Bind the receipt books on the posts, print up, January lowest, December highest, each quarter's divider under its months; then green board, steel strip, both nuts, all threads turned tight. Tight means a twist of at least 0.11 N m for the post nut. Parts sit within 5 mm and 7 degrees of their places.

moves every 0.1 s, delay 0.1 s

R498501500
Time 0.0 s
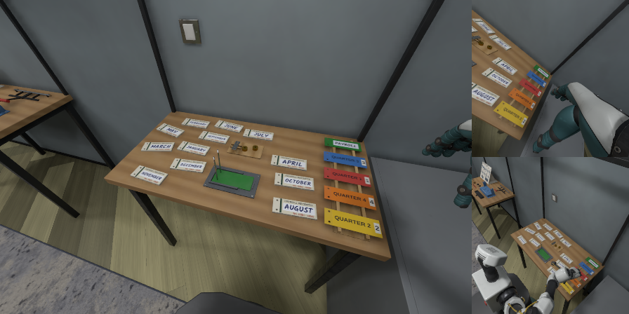C545 R593566305499600500529500596096t515488623i521606624m504606625r487607622l472604602e594488205 E516540

R498498499
R498491499e499491497
R498482499e499482496
R499474499501500499500e495472498
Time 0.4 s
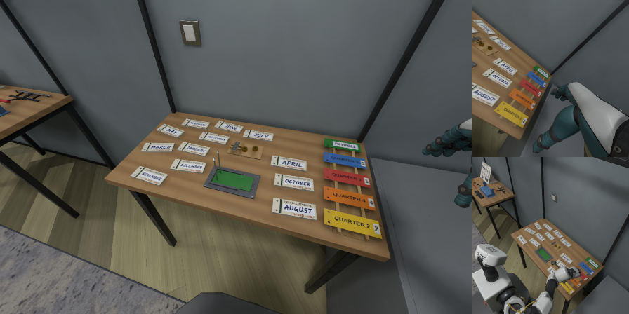C544 R593566306499600501529500596096t515488623i521606624m504606625r487607622l472604602e592488206 E516540

R498473499e489469499
R498477500e492472500
R499478500e495474500
R499481501e498476500
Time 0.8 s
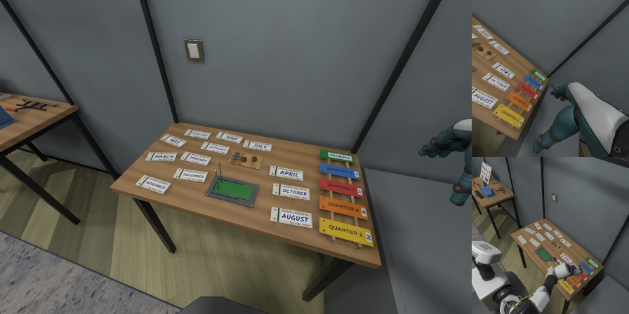C543 R595565309500600501529499596096t515488623i521606624m504606625r487607622l472604602e590486210 E516540

R499482501e499477501
R499483500e499477501
R499485500499500500500e503480501
R499492501e508487501
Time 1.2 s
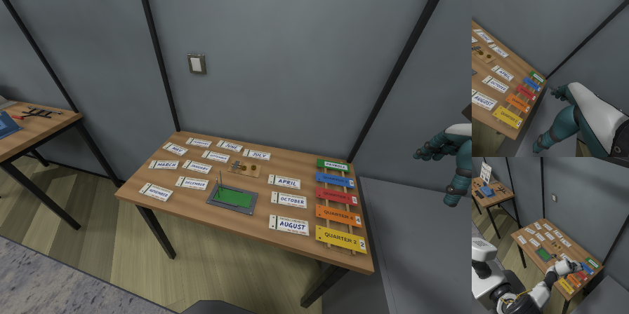C541 R595567312500600501529500596096t515488623i521606624m504606625r487607622l472604602e590486214 E516540

hold
hold
hold
R498500500
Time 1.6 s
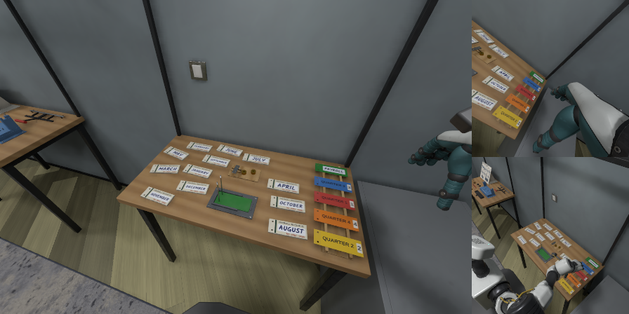C541 R596569313499600500529500596096t515488623i521606624m504606625r487607622l472604602e592487215 E516540

hold
E497501
E480503
E451509
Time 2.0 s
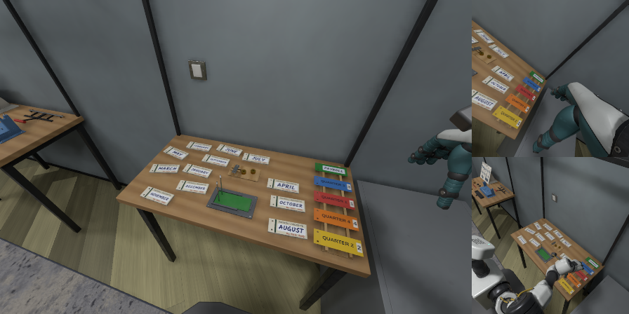C541 R594568314500600500527500596096t515488623i521606624m504606625r487607622l472604602e592487217 E515540

E416515
E385520
E367523
E365524
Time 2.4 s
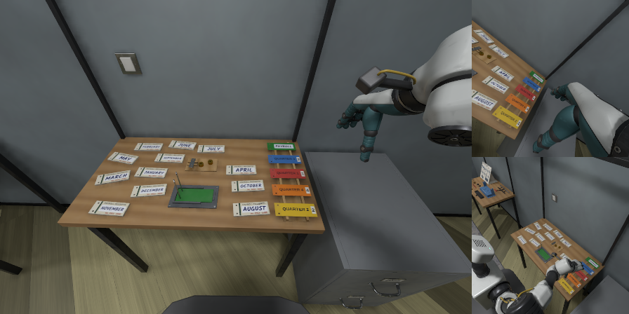C545 R553567345500600500487500599096t515488623i521606624m504606625r487607622l472604602e590485255 E492544

E381521
E410516
hold
hold
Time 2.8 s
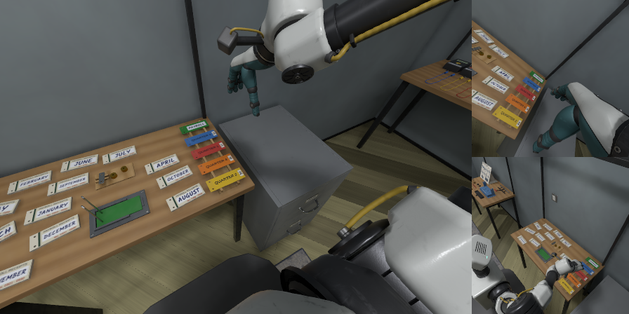C550 R501566357500600500447500585096t515488623i521606624m504606625r487607622l472604602e572484290 E467548

hold
hold
hold
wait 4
R499500500500500501500
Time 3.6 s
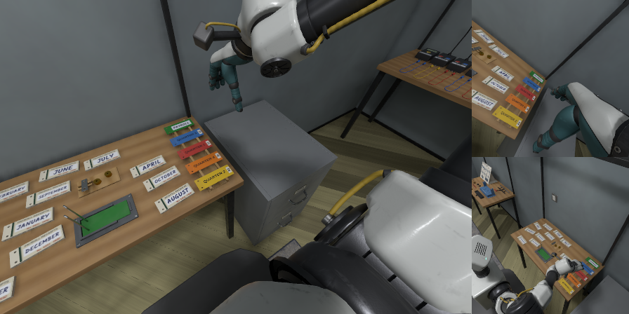C550 R497566357500600500445500583096t515488623i521606624m504606625r487607622l472604602e570484292 E466549

R499498502501500502500
R500496504501500503500
R500495505501500503500
R500494506501499503500
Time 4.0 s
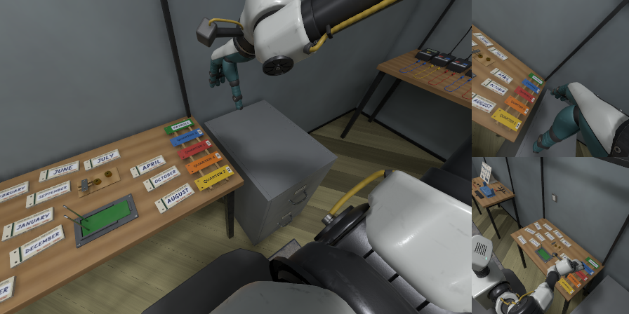C550 R497564359496600501445497583096t515488623i521606624m504606625r487607622l472604602e573486293 E466549

R500493507502499504500
R501492509502499505500
R502491511503500506500
R503490512503500507500
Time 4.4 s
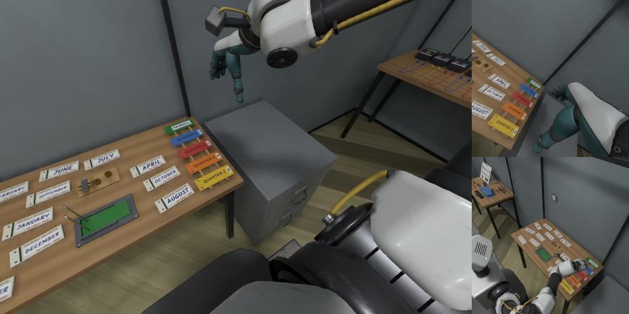C550 R498560363489599503444491582096t515488623i521606624m504606625r487607622l472604602e579491295 E466549

R503490513503499507500
R504489514503499507500
R505489515503500508500
R506489516503500509500
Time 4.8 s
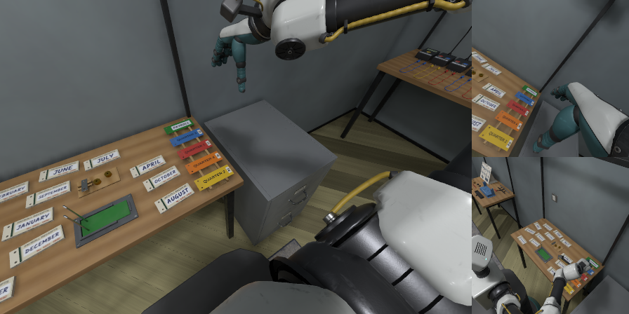C550 R500555369479598507445482582096t515488623i521606624m504606625r487607622l472604602e588500298 E466549

R508490518503500509500
R509491519504500508500
R510492519504500508500
R511494520504500508500
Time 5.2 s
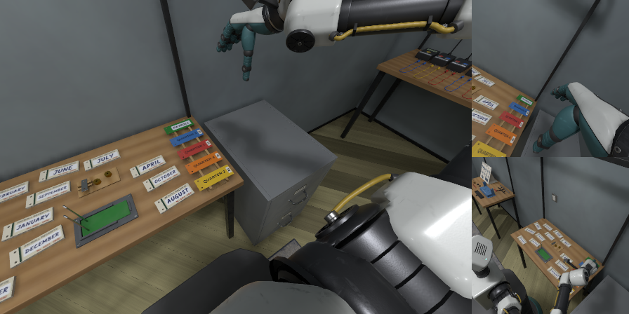C550 R503551377468594512448472580096t515488623i521606624m504606625r487607622l472604602e596513302 E466549

R512497521505500507500
R512500521505501506500
R513503522505501506500
R513506522505501505500
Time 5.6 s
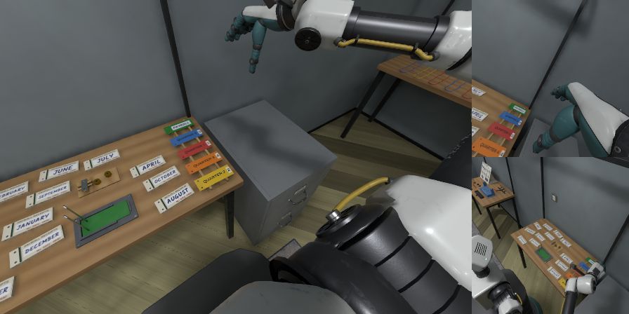C550 R508550386459589518451462578096t515488623i521606624m504606625r487607622l472604602e601531306 E466549

R513509522506501503500
R512513522506501501500
R510517522505501501500e495550511
R509520521505501500500e488550512
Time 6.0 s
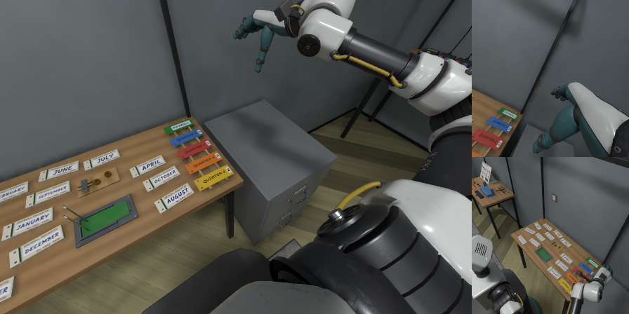C550 R514555396456586525454454576096t515488623i521606624m504606625r487607622l472604602e601552311 E466549

R506523520504501499500e485552512
R502526519503501499500
R498528517503500499500
R494531515502500498500
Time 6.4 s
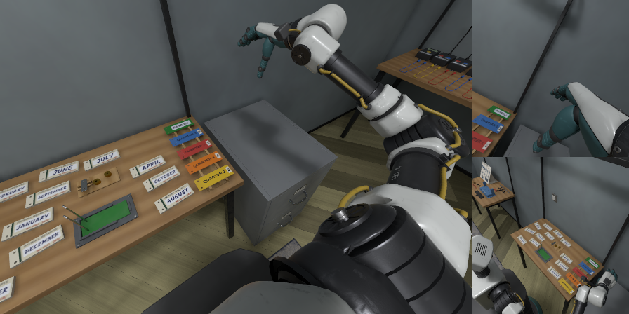C550 R515565404457585529454451574096t515488623i521606624m504606625r487607622l472604602e593572315 E466549

R491533513501500497500
R486533511500499497500
R482534510500498497500
R478534508499498497500
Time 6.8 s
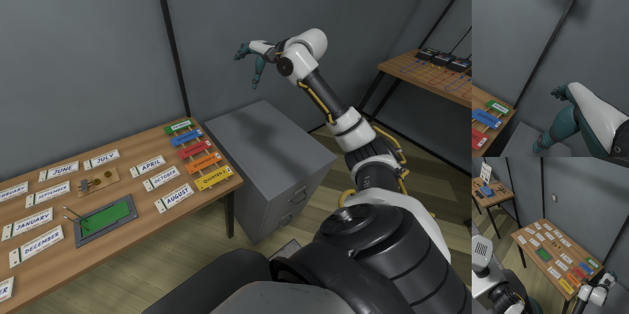C550 R511578409460587529451453573096t515488623i521606624m504606625r487607622l472604602e579589319 E466549

R476534506499498497500
R474534504498499497500
R473536504497500497500
R472536503496501497500
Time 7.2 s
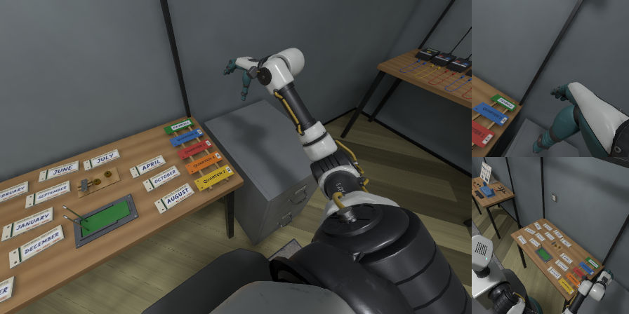C550 R501592412463589526448457574096t515488623i521606624m504606625r487607622l472604602e562602320 E466549

R472537503495501496500
R472538501494502496500
R472539499493503495500
R472538497493504495500
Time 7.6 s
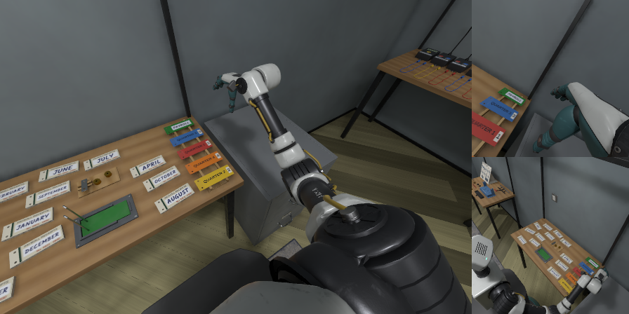C550 R490608413468593519447466578096t515488623i521606624m504606625r487607622l472604602e544608319 E466549

R472537494493503494500
R472535492494503494500
R472533490494502493500
R472531488494502493500
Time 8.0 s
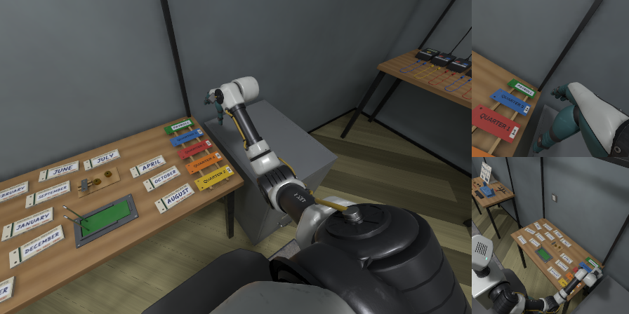C550 R479622410477597510448479583096t515488623i521606624m504606625r487607622l472604602e529612316 E466549

R473528486494501494500
R475525485495501494500
R476521485495500494500
R477518485496500494500
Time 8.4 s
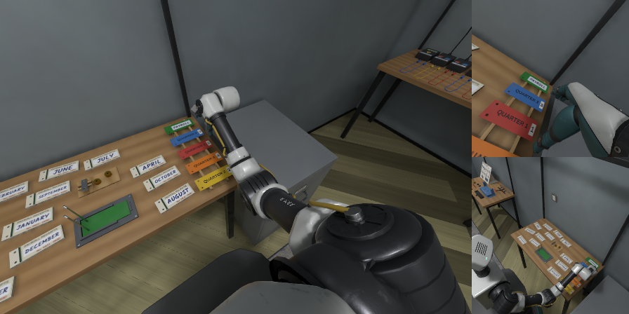C550 R469633405485599502448490585096t515488623i521606624m504606625r487607622l472604602e517612312 E466549

R480515486497500495500
R482513486497500495500
R485510488497499496500
R487508490498499497500
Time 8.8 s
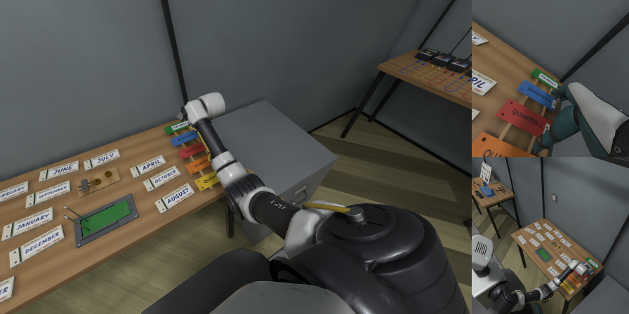C550 R462638400492600498447498585096t515488623i521606624m504606625r487607622l472604602e509611310 E466549

R491506492499499498500
R494503494
R497502496500500499500
hold
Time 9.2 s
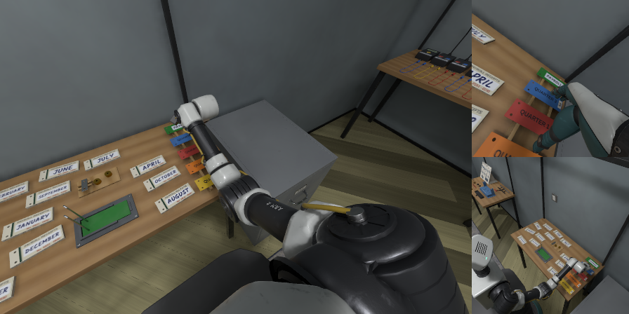C550 R460640398494600497446500584096t515488623i521606624m504606625r487607622l472604602e507611308 E466549

hold
R499500499
hold
R499503498t500506501i500494501m500493500r500493500l500495503
R500512498t500512501i500488501m500488500r500488500l500491505
R500523498t500513501i500486501m500488500r500488500l500491504
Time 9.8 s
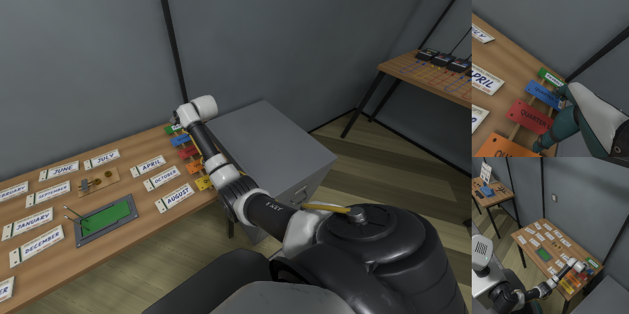C550 R459640398494600497446500584096t515491624i521602625m504603625r488603622l472602604e507612308 E466549

R500528498t500511500i500489500m500488500r500489500l501491504
R499526498t500506501i500498500m500498500r500494500l501495502
R499516498t501520500i500491500m500494500r500496500
R500506498500500500500t500507500i500497500m500498500l500498501
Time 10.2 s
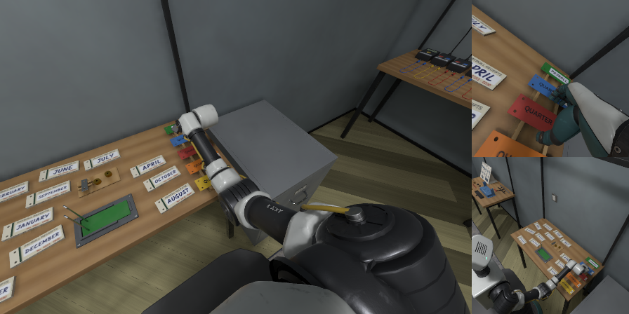C550 R459651397494600496446500584072t515504625i521590626m504591625r488590622l473592608e507613306 E466549

R500500499t501516499i500491500m500494500
Rt499491500i500503500m500499500
hold
Rt499489500m500502500
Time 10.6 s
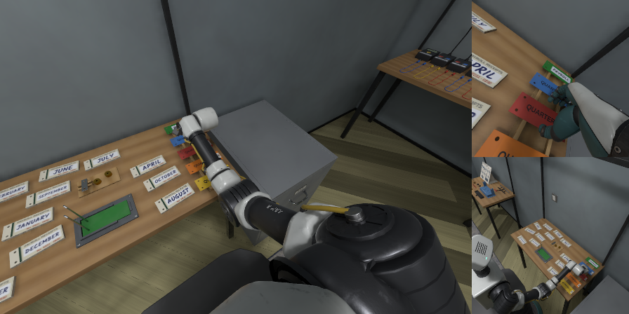C550 R459651397494600496446500584058t515513625i521585626m504587625r488589622l472591609e507613307 E466549

Rt500495499m500501500
hold
hold
R499500498
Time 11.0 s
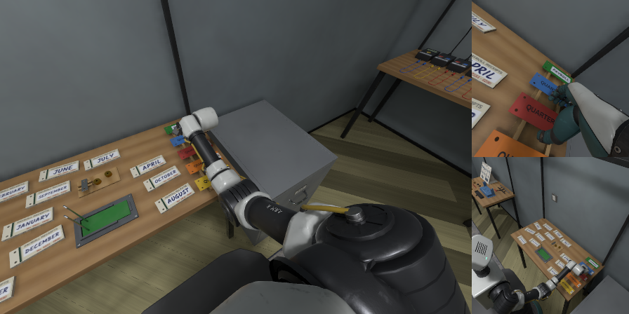C550 R459651397494600496446500584068t515505624i521588626m504588625r488589622l472591609e507613307 E466549

hold
hold
hold
R500508499500499500500
R500516499
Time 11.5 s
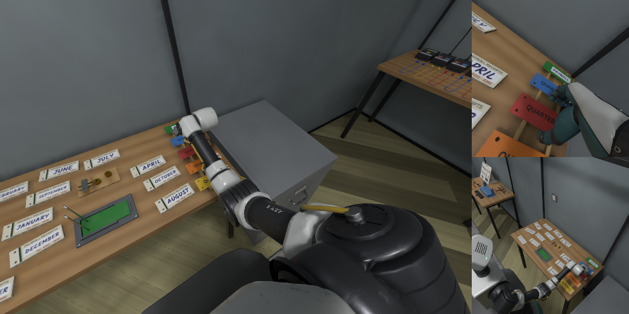C550 R459651397494600496446500584068t515505624i521588626m504588625r488589622l472591609e507613307 E466549

R500520499
R500516499t500507500i500495500m500494500r500494500l500495500
R500510499t500503500i500501500m500499500
R500505498t500505500i500499500m500499500r500494500l500495500
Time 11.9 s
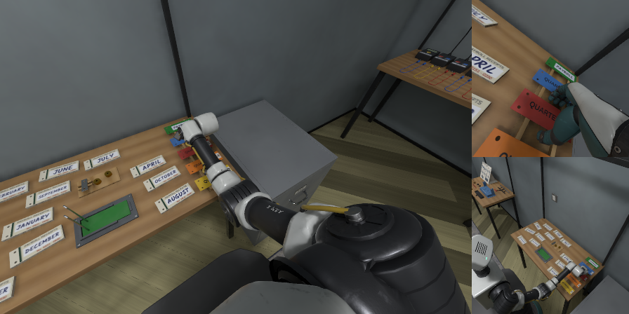C550 R459658397494600496446500584063t515508624i521586626m504585625r488586622l473587609e508613306 E466549

Rt500505500i500496500m500495500r500495500l500495500
Ri500490500m500495500r500495500l500495500
Rt500505500i500496500m500495500r500496500
Rt500499500m500495500r500497500
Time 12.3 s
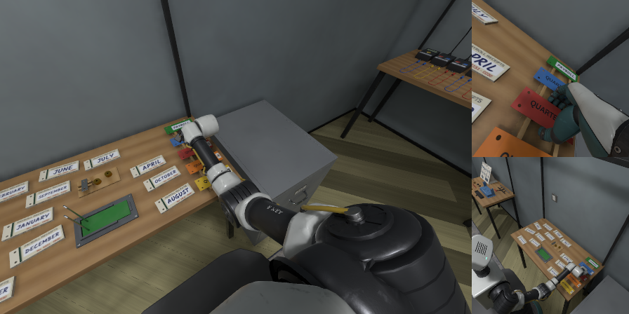C550 R459659397494600496446500584054t515512624i521581626m504581625r488580622l473581609e508614306 E466549

Rt500504500m500499500r500497500l500498500
Ri500499500r500500499
R500496499t500506500i500498500r500500499l500498500
R500492499
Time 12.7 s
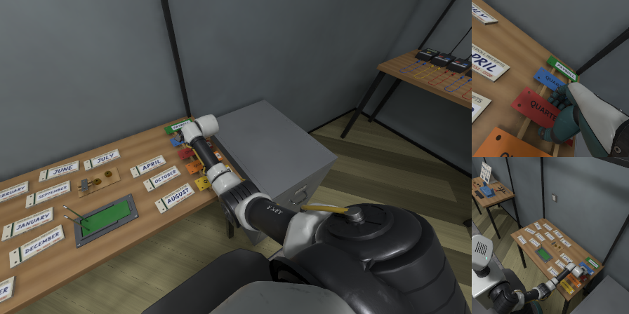C550 R459659397494600496446500584054t515512624i521582626m504581626r487579621l472579609e508614306 E466549

R500486500t500504500r500500501
R500484499m500498500
R499488499
hold
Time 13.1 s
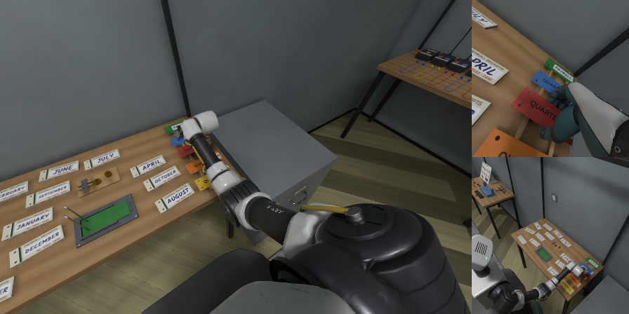C550 R459653397494600496446500584054t515513625i521582626m504581626r487580622l472578609e507613306 E466549

hold
R500500499
hold
R505496498500501500500
R512489495500502500500
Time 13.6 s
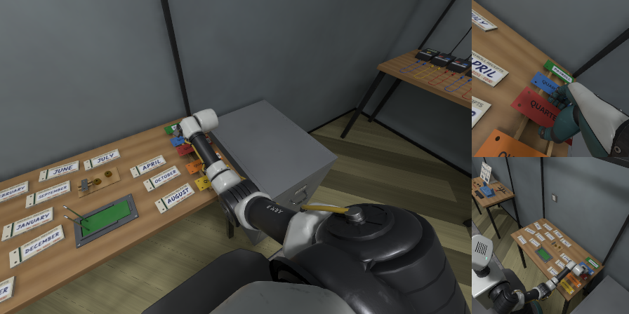C550 R459653397494600496446500584053t515513625i521582626m504581626r487580622l472578609e508613306 E466549

R523481491500503500500
R534475488500504500500
R542472486500505499500
R543470485499505499500
